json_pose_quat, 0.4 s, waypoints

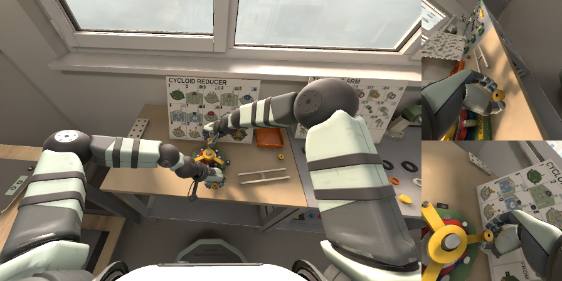R 577 1 79, 0 1 -100, 79 61 0, 30, tips 12 18 104, 20 60 106, 6 61 105, -8 33 55. L 386 -19 25, 0 0 -100, -26 97 0, 31, tips 13 -17 104, 20 -61 106, 5 -61 105, -8 -34 55. Base. Head 0 52. Camera 130 0 645, 62 0 -79, -1 -100 0
{"right": {"position": [0.577, 0.001, 0.079], "rotation": [0.001, -0.439, -0.898, -0.002], "gripper": 0.030, "thumb": [0.012, 0.018, 0.104], "index": [0.020, 0.060, 0.106], "middle": [0.006, 0.061, 0.105], "ring": [-0.008, 0.033, 0.055]}, "left": {"position": [0.386, -0.019, 0.025], "rotation": [0.002, 0.130, -0.992, 0.000], "gripper": 0.031, "thumb": [0.013, -0.017, 0.104], "index": [0.020, -0.061, 0.106], "middle": [0.005, -0.061, 0.105], "ring": [-0.008, -0.034, 0.055]}, "base": [0.000, 0.000, 0.000], "head": [-0.007, 0.901]}

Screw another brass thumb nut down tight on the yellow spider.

{"right": {"index": [0.020, 0.061, 0.106], "middle": [0.006, 0.060, 0.105]}, "left": {"position": [0.386, -0.019, 0.019], "thumb": [0.013, -0.018, 0.104], "middle": [0.005, -0.062, 0.105]}}
